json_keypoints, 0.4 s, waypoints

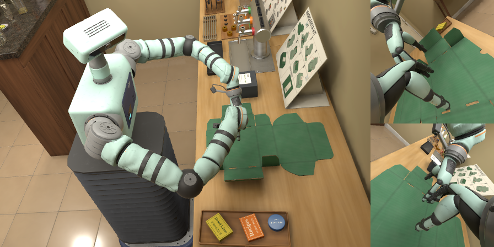R 501 -10 118, 1 1 -100, 26 97 1, 65, tips 13 -3 105, 18 67 107, 2 82 105. L 491 66 91, 0 -1 -100, -26 97 -1, 76, tips 13 7 104, 19 -82 106, 1 -82 106. Base. Camera 490 -916 1116, -15 69 -71, 98 4 -18
{"right": {"points": [500.3, -11.3, 237.9, 490.1, -50.7, 117.4, 512.0, 31.2, 118.6], "thumb": [12.6, -3.1, 104.9], "index": [18.3, 66.5, 107.3], "middle": [1.7, 82.2, 104.9]}, "left": {"points": [491.4, 66.9, 210.7, 479.0, 112.0, 90.2, 504.0, 19.3, 91.2], "thumb": [12.9, 6.6, 104.3], "index": [18.8, -82.1, 106.3], "middle": [0.7, -81.8, 106.2]}, "base": [0.0, 0.0, 0.000]}

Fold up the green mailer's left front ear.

{"right": {"points": [500.3, -8.0, 159.5, 487.5, -55.4, 39.4, 512.9, 40.2, 39.7], "thumb": [12.6, -3.5, 104.8], "index": [16.5, 89.7, 103.3], "middle": [3.1, 84.0, 105.6]}, "left": {"points": [421.0, 134.4, 228.8, 412.6, 166.6, 103.1, 437.9, 70.6, 116.7], "thumb": [12.8, 6.6, 104.2], "index": [17.7, -85.7, 105.2], "middle": [5.2, -87.2, 104.8]}, "base": [0.1, 0.0, 0.000]}
